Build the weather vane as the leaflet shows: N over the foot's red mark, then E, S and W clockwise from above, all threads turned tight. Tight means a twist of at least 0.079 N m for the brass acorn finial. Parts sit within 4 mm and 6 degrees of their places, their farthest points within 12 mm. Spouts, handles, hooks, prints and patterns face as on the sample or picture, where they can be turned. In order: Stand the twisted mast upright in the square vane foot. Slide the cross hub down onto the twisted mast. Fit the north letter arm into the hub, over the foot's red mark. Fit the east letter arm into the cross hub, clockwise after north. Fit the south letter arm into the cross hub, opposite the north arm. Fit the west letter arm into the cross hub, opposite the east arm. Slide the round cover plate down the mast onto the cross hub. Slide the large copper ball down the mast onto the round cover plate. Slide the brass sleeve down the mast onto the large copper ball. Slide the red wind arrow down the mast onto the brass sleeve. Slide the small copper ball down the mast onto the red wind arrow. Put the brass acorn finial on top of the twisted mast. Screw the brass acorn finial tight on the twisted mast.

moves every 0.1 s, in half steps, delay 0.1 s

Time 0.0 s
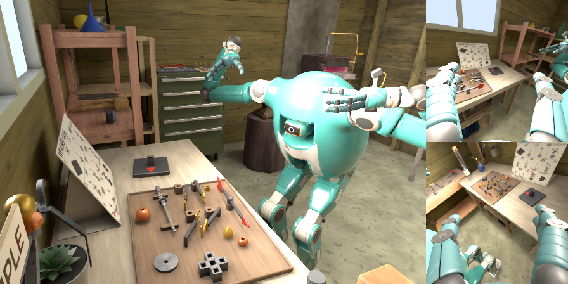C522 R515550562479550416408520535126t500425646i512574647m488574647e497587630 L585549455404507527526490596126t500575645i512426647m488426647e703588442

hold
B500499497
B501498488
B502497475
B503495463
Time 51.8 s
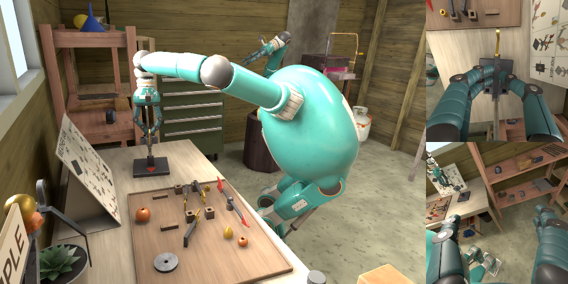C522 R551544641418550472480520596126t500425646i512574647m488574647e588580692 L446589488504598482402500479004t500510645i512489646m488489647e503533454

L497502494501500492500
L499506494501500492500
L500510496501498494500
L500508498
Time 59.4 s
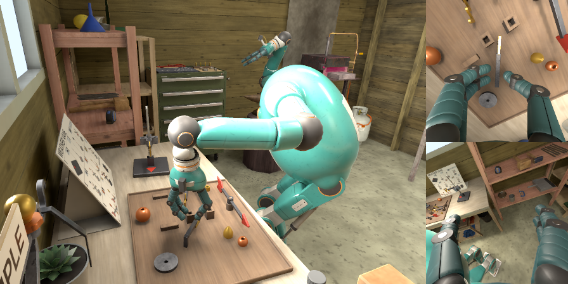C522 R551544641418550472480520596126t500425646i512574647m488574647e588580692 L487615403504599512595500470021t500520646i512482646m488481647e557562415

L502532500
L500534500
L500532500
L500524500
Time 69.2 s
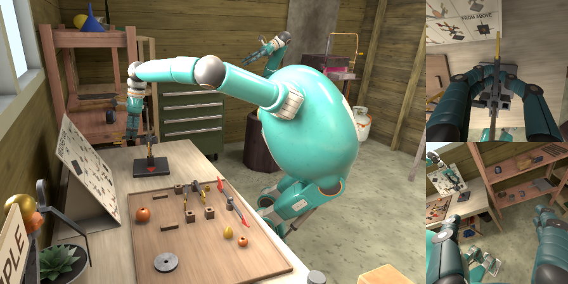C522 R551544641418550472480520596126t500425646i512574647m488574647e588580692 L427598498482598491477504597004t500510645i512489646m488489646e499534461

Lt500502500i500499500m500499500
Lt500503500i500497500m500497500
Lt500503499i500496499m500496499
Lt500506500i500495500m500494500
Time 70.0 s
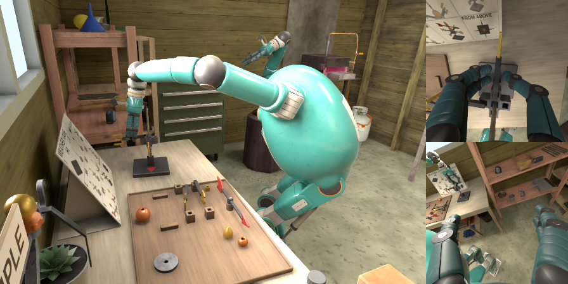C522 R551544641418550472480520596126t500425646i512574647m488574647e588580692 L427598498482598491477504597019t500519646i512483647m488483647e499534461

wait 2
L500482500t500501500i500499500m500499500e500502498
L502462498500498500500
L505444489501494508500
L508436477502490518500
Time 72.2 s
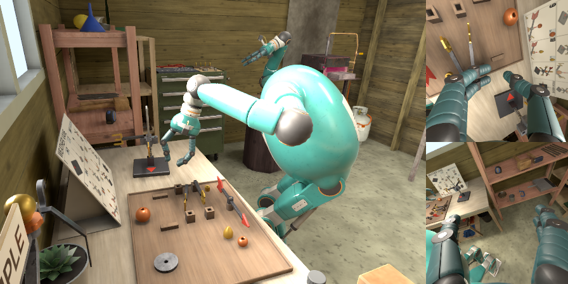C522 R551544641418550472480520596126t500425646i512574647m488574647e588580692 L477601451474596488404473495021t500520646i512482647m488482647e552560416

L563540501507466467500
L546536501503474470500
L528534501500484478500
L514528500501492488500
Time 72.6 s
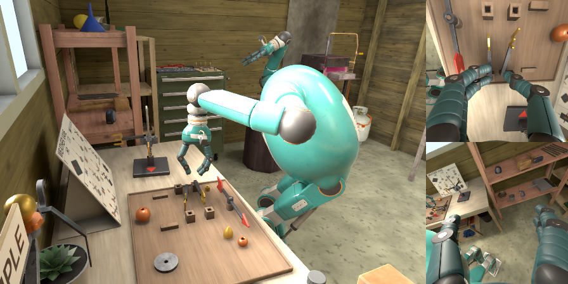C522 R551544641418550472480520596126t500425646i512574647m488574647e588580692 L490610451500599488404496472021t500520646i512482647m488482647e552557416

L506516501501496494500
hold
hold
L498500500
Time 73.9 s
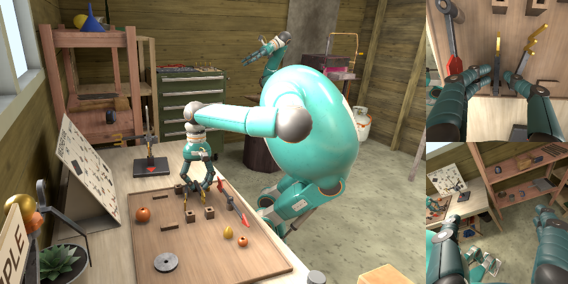C522 R551544641418550472480520596126t500425646i512574647m488574647e588580692 L491623451504599488405500470021t500520646i512482647m488482647e550557416

hold
L500502500
Lt500495500i500504500m500504500
Lt500494500i500505500m500505500
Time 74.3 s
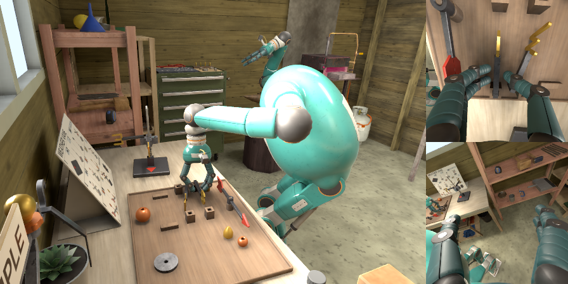C522 R551544641418550472480520596126t500425646i512574647m488574647e588580692 L491624452504599488405500470020t500519646i512482647m488482647e550557416

Li500505500m500505500
Lt500494500i500505500m500505500
Lt500494500i500505500m500505500
Lt500494500i500505500m500505500
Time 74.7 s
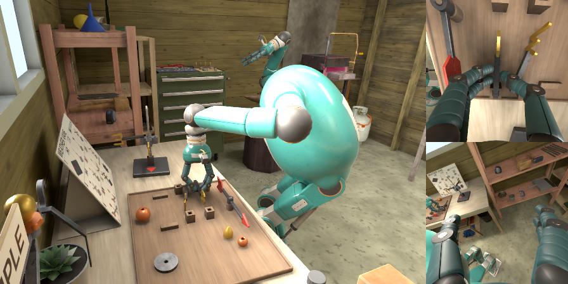C522 R551544641418550472480520596126t500425646i512574647m488574647e588580692 L491624452504599488405500470008t500512646i512488647m488488647e550557416

Lt500496498i500503499m500503499
Lt500489494i500509496m500509496
Lt500481490i500515493m500515493
Lt500479488i500516492m500516492
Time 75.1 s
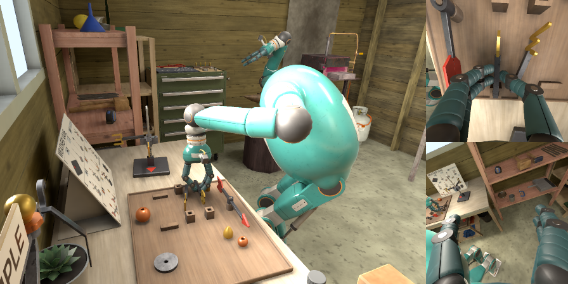C522 R551544641418550472480520596126t500425646i512574647m488574647e588580692 L491624452504599489405500470005t500511645i512489647m488489647e550557416

Lt500479489i500517492m500517492
hold
hold
L500482500
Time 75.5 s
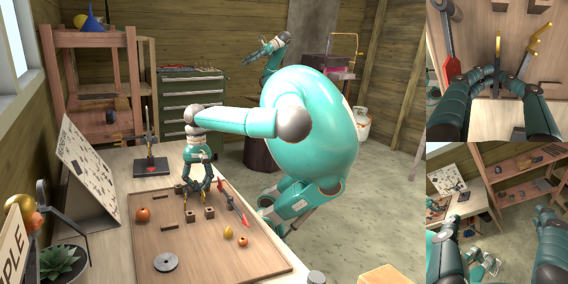C522 R551544641418550472480520596126t500425646i512574647m488574647e588580692 L491624452504599489405500470004t500510645i512489646m488489646e550557416

L500462500
L500450502
L499446508500506500500e498492500
L499446528502522500500e488484503
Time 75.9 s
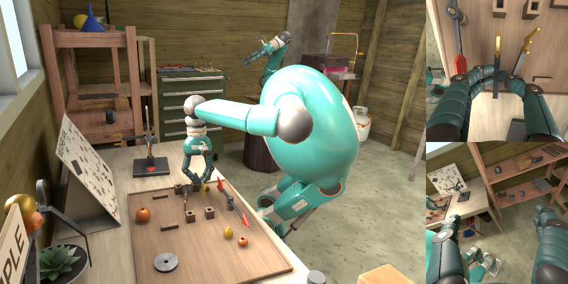C522 R551544641418550472480520596126t500425646i512574647m488574647e588580692 L491614452503599488404500471004t500510645i512489646m488489646e551557416

L497450551504538498500e471488507
L497456565506550495500e461486510
L494460571508556495500
L492462573508560495500
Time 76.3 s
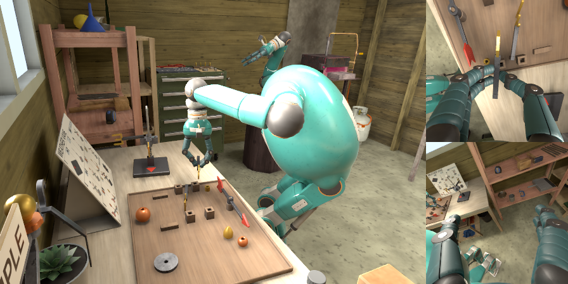C522 R551544641418550472480520596126t500425646i512574647m488574647e588580692 L490604465502600491400503506004t500510645i512489646m488489646e543554419

L488466574508562497500
L486470572508562497500
L483472568508562497500
L481472566508562499500
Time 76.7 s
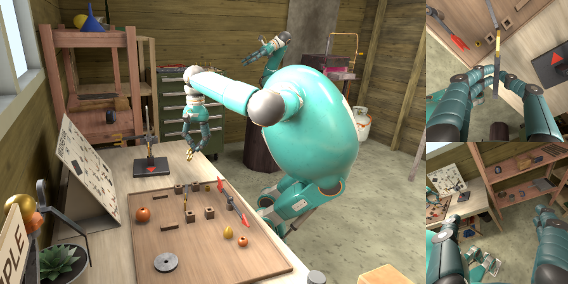C522 R551544641418550472480520596126t500425646i512574647m488574647e588580692 L487597481502600496414504551004t500510645i512489646m488489646e531547424

L479474563508562501500
L476476561508564501500
L472476559508564501500
L470478556506564501500
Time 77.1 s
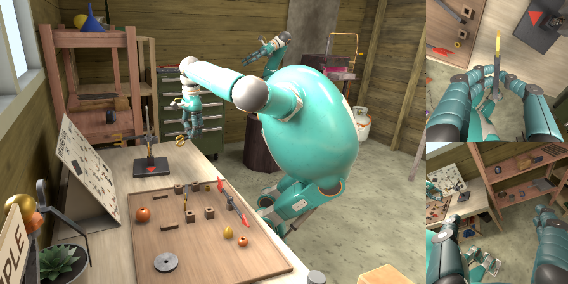C522 R551544641418550472480520596126t500425646i512574647m488574647e588580692 L482592494500600501448499585004t500510645i512489646m488489646e522540431

L467478552506564503500
L465478550507562505500
L463480548507564505500
L459482545507564505500e470484535
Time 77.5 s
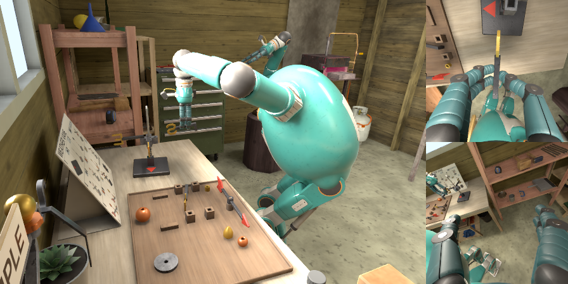C522 R551544641418550472480520596126t500425646i512574647m488574647e588580692 L475587505499600505493495600004t500510645i512489646m488489646e515534440

L456484541505564506500
L456486537505564508500
L454486535505564508500
L449488532505564508500
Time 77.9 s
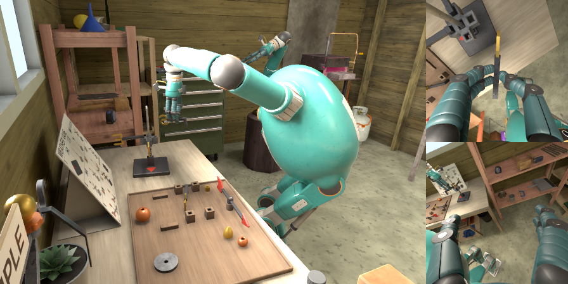C522 R551544641418550472480520596126t500425646i512574647m488574647e587580692 L465584514498600510541492591004t500510645i512489646m488489646e509531448

L447490528505564510500
L444492522505564512500
L442494518505564512500
L441498512503562512500
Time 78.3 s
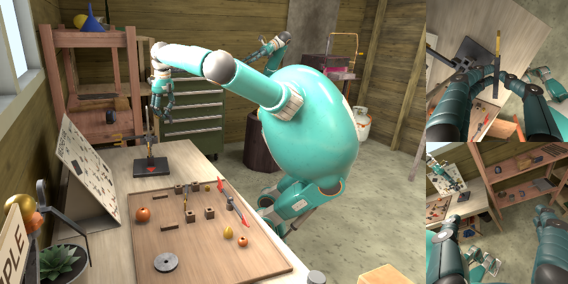C522 R551544641418550472480520596126t500425646i512574647m488574647e588580692 L452583519497599515579493561004t500510645i512489646m488489646e504529456

L442504506503560512500e477512529
L449512495503554510500
L460522484503544510500
L478526480503526508500
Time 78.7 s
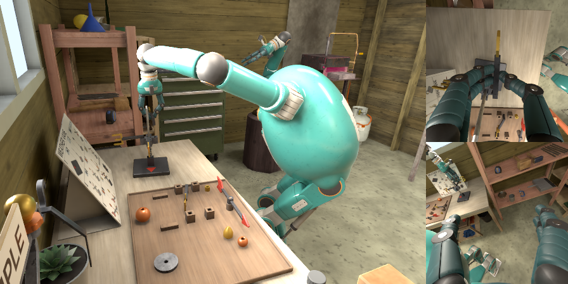C522 R551544641418550472480520596126t500425646i512574647m488574647e588580692 L441585519497598518597498526004t500510645i512489646m488489646e500532460

L492526481500510504500
L499516488
L502506496500502500500t500481490
hold
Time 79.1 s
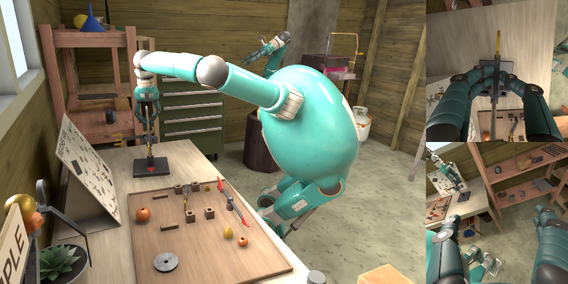C522 R551544641418550472480520596126t500425646i512574647m488574647e588580692 L440589516496598519598500521004t500510645i512489646m488489646e500533458

hold
L498500502498498502500
L498504502496496504500
L498506502496496504500
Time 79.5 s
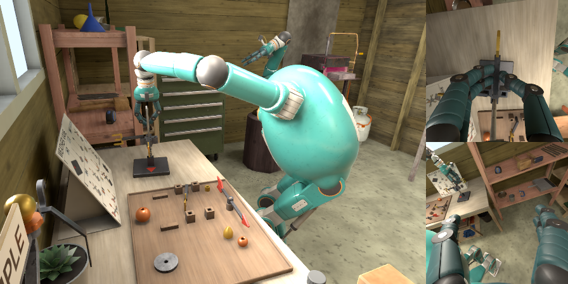C522 R551544641418550472480520596126t500425646i512574647m488574647e588580692 L440590517494598518598502522004t500510645i512489646m488489646e500533458

L500508500
L500506500500498502500
hold
hold
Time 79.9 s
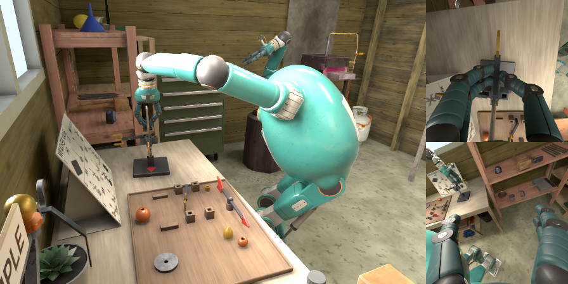C522 R551544641418550472480520596126t500425646i512574647m488574647e588580692 L440591517493598517597503523004t500510645i512489646m488489646e501533458

hold
L500500500
L500506500
L500510500
L500510500
L502510500
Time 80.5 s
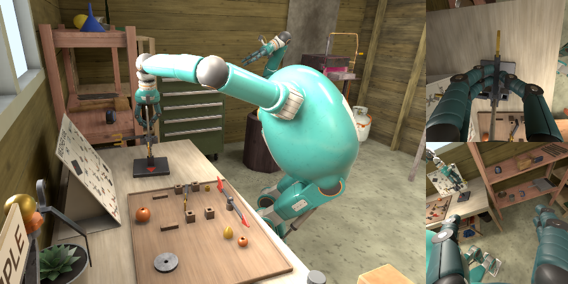C522 R551544641418550472480520596126t500425646i512574647m488574647e588580692 L439592517493598517597503523004t500510645i512489646m488489646e501534458

L502510500500502500500
L500510500
L500510500
L500510500
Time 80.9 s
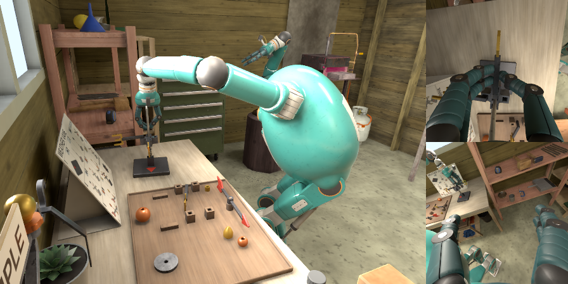C522 R551544641418550472480520596126t500425646i512574647m488574647e588580692 L440595517493598517597503523004t500510645i512489646m488489646e500534458

L500510500
L500510500
L500510500
L500508500
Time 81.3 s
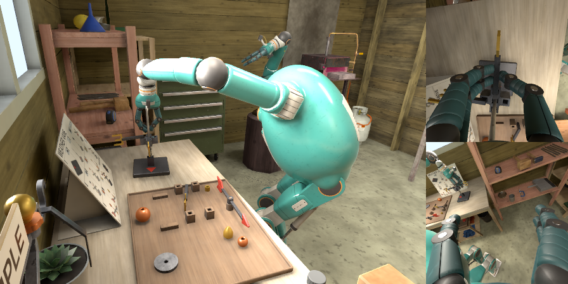C522 R551544641418550472480520596126t500425646i512574647m488574647e588580692 L440597517493598517597503522004t500510645i512489646m488489646e500535458

hold
hold
L500500500
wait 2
Lt500486493i500513494m500513494
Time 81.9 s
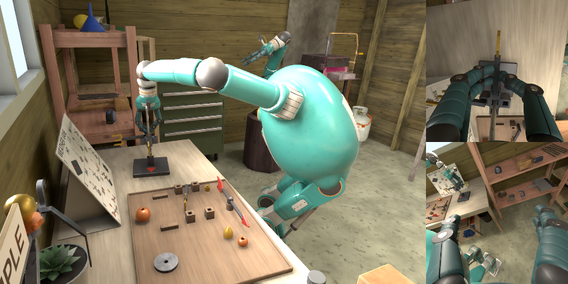C522 R551544641418550472480520596126t500425646i512574647m488574647e588580692 L440598517493598517597503522004t500510645i512489646m488489646e500535458

Lt500495498i500505498m500505498
Lt500501500i500499500m500499500
Lt500502500i500498500m500498500
Lt500503500i500497500m500497500
Lt500504500i500496500m500496500
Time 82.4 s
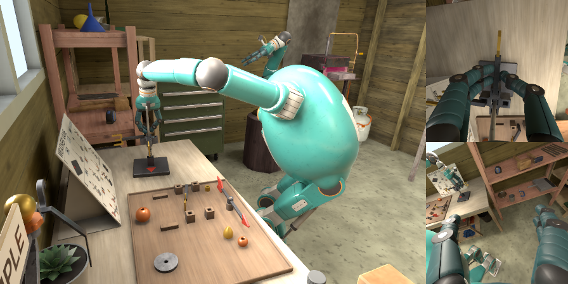C522 R551544641418550472480520596126t500425646i512574647m488574647e588580692 L440598517493598517597503522009t500513646i512487647m488487647e500535458

Lt500505500i500495500m500495500
hold
Lt500503500i500498500m500498500
hold
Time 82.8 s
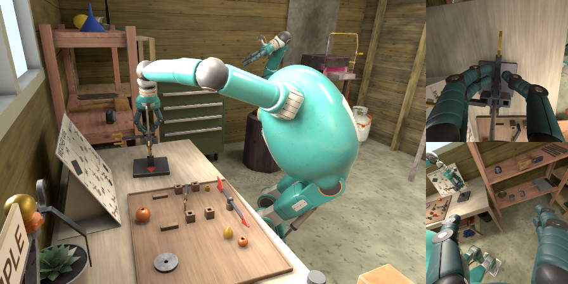C522 R551544641418550472480520596126t500425646i512574647m488574647e588580692 L440598517493598517597503522019t500518646i512483647m488482647e500535458

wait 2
L500482500t500501500i500499500m500499500
L500462500
L502438500500498502500
L508420499498494504500e510484495
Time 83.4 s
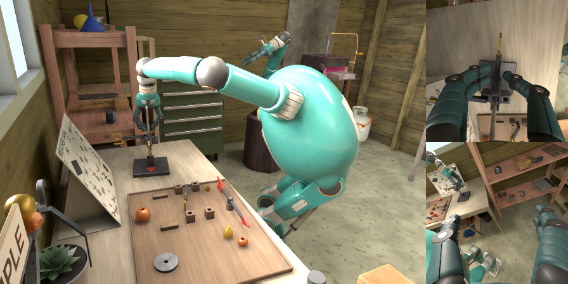C522 R551544641418550472480520596126t500425646i512574647m488574647e588580692 L440592516492598517597504523020t500519646i512482647m488482647e501533458

L519404494497484510500e518480484
L533400488498474514500
L546412483500460518500
L556434478500450520500
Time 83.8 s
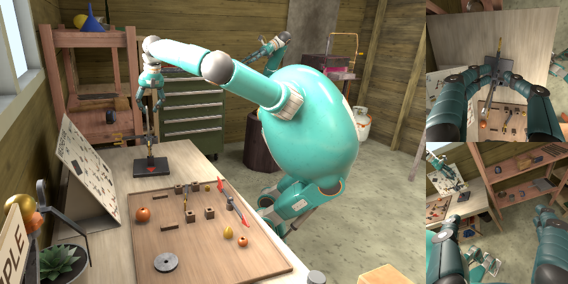C522 R551544641418550472480520596126t500425646i512574647m488574647e587580692 L445572515481597514592512537021t500519646i512482647m488482647e507528452

L559460473504446518500
L559478471508444517500
L557492468512442515500
L555500466513442513500
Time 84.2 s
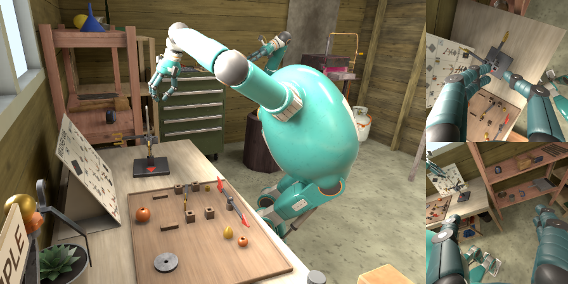C522 R551544641418550472480520596126t500425646i512574647m488574647e587580692 L457564509463593506567522571021t500519646i512482647m488482647e516530441

L552510462515442510500
L548516461517442510500
L546522459519442508500
L541526455521442506500
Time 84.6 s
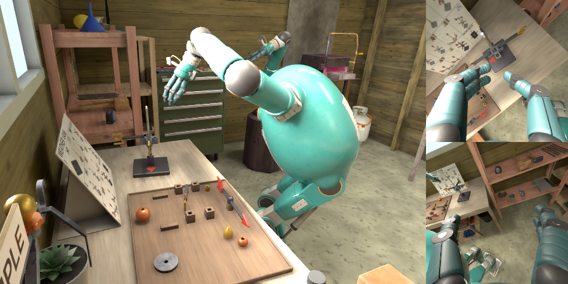C522 R551544641418550472480520596126t500425646i512574647m488574647e587580692 L468566500454589499528516595021t500519646i512482647m488482647e522536433

L537530452523444504500
L535534450523444504500
L533538450524444501500e539542468
L527540449524444499500
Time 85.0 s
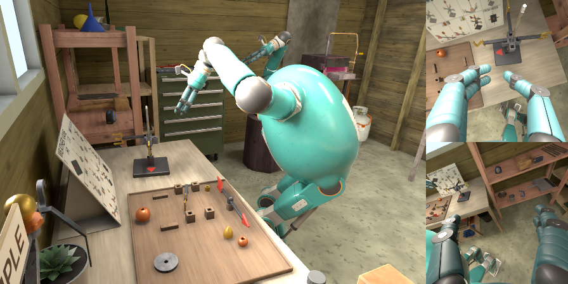C522 R551544641418550472480520596126t500425646i512574647m488574647e587580692 L476573489452587494486499599021t500519646i512482647m488482647e530546425

L522542445522444498500
L520544442522444496500
L516548440521444494500
L512550440519444492500
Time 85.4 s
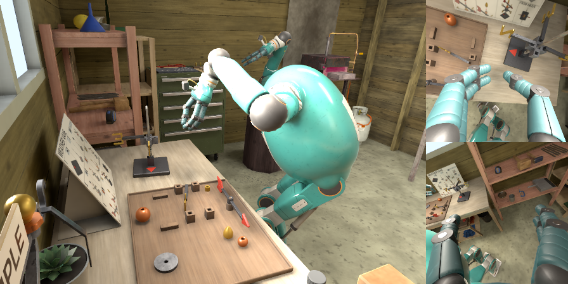C522 R551544641418550472480520596126t500425646i512574647m488574647e587580692 L481582477457590490446484583021t500519646i512482647m488482647e540556419

L508550441519444490500e543526485
L505552439517444488500
L501554437515446486500
L499556438512446485500
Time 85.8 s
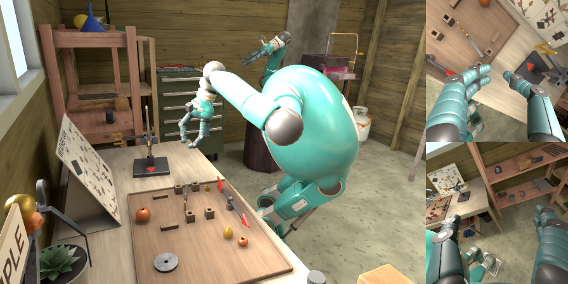C522 R551544641418550472480520596126t500425646i512574647m488574647e588580692 L483594464470594487416480550021t500519646i512482647m488482647e548561417

L495556438510446483500
L494556440508450481500
L492554449506458479500
L492548461504466481500
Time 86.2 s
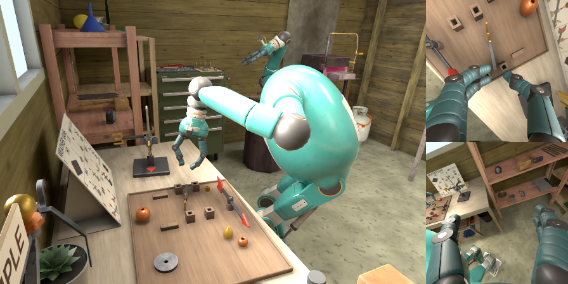C522 R551544641418550472480520596126t500425646i512574647m488574647e588580692 L483606450488598487401490513021t500519646i512482647m488482647e549562416

L493538477502478486500
L499530488501490492500
L499518494500496496500
L500506498
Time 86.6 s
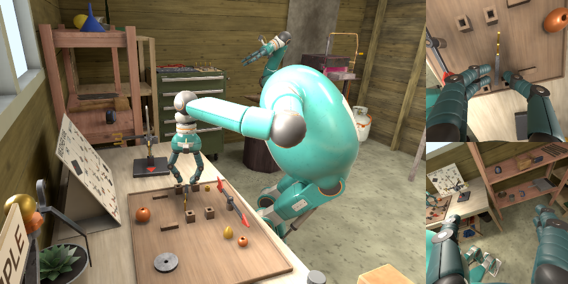C522 R551544641418550472480520596126t500425646i512574647m488574647e588580692 L482614446500599488400500498021t500519646i512482647m488482647e547561417

hold
hold
hold
hold
L500506500
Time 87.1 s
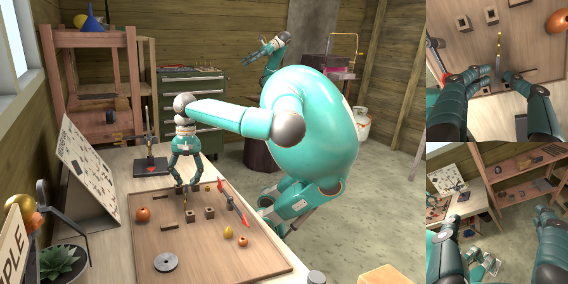C522 R551544641418550472480520596126t500425646i512574647m488574647e588580692 L482614446500599487400500498021t500519646i512482647m488482647e547561417

L498514500500502500500
L498526498e500496500
L498532498e500496500
L500534500e500498500
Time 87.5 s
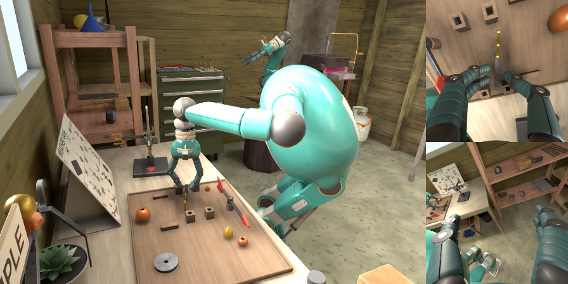C522 R551544641418550472480520596126t500425646i512574647m488574647e587580692 L481619445500599487400500499021t500519646i512482647m488482647e547560417

L500530500
L500522500
L500514500
hold
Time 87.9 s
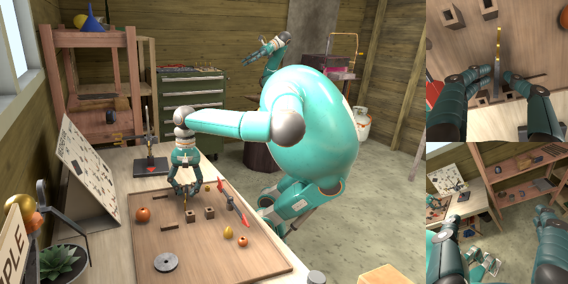C522 R551544641418550472480520596126t500425646i512574647m488574647e588580692 L481625445500599488400500499021t500519646i512482647m488482647e547560417

L500502500
Lt500496500i500504500m500505500
Lt500495500i500505500
Lt500495500i500505500m500506500
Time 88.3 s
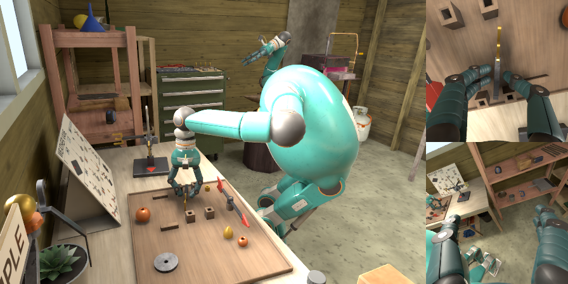C522 R551544641418550472480520596126t500425646i512574647m488574647e587580692 L482625445500599488400500499016t500517646i512484647m488484647e547560417

Lt500495500i500505500m500506500
Lt500495500i500505500m500506500
Lt500495500i500505500m500506500
Lt500500499i500506500m500501500
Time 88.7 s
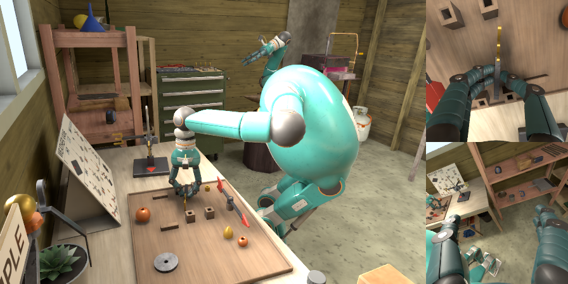C522 R551544641418550472480520596126t500425646i512574647m488574647e587580692 L481625445500599488400500499007t500513646i512489647m488489648e547560417

Lt500492496i500506497m500507497
Lt500484492i500511494m500512494
Lt500477488i500515492m500517492
Lt500478489m500516492
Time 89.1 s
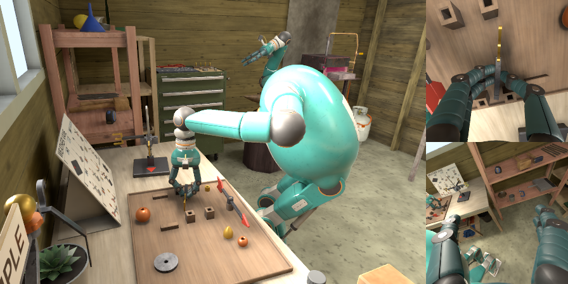C522 R551544641418550472480520596126t500425646i512574647m488574647e587580692 L481625445500599488400500499004t500512645i512490646m488491647e547560417

hold
Lt500480490
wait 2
L500482500
L500464500
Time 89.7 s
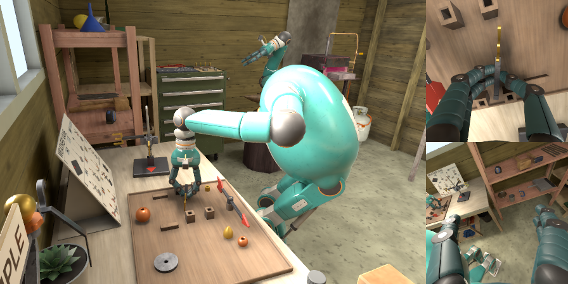C522 R551544641418550472480520596126t500425646i512574647m488574647e587580692 L481623445500599488400500499004t500511645i512490646m488491647e547560417

L500452502500500502500
L500446504500498504500
L496444517500486514500
L492448533501474526500
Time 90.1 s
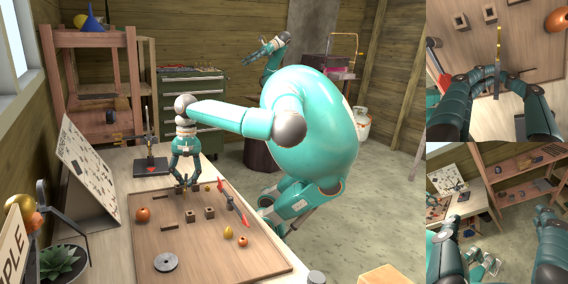C522 R551544641418550472480520596126t500425646i512574647m488574647e587580692 L481612447495599488400494494004t500511645i512490646m488491647e548561417

L485452550503462532500
L482454558507452531500
L479458565513448527500
L475464569516446522500
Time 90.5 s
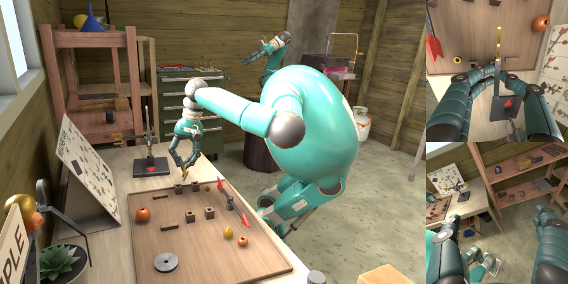C522 R551544641418550472480520596126t500425646i512574647m488574647e588580692 L477602459477597488411474462004t500511645i512490646m488491647e545561417

L475468571518444518500
L475470571519442512500
L473472569523442506500
L471472569522442500500
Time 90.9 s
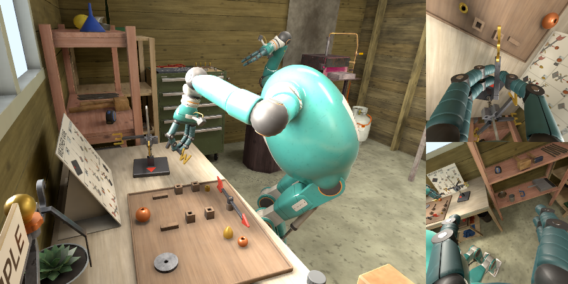C522 R551544641418550472480520596126t500425646i512574647m488574647e588580692 L471596475473596491439475425004t500511645i512490646m488491647e533552422

L473474569521442494500
L473476569521442490500
L473478565518444484500
L471480564516446478500
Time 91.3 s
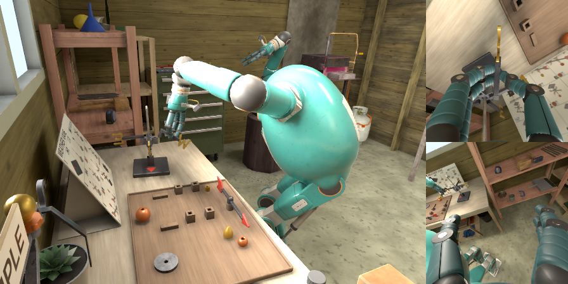C522 R551544641418550472480520596126t500425646i512574647m488574647e588580692 L465590489484599495475491403004t500511645i512490646m488491647e520538433

L472484559513448472500e447452568
L472486555511452469500e447466570
L475492547509460469500e453474567
L480496534505470473500e462482558
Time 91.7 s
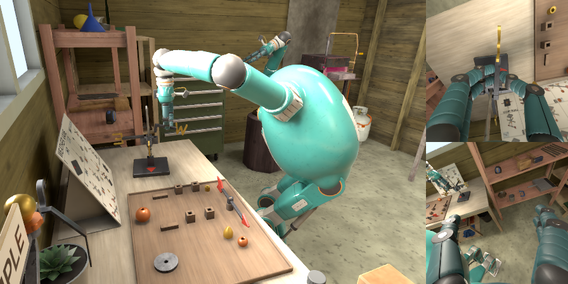C522 R551544641418550472480520596126t500425646i512574647m488574647e588580692 L460588502508600501510500401004t500511645i512490646m488491647e509530449

L486502520502480480500
L491510509501490488500
L494508503501496494500
L498502500
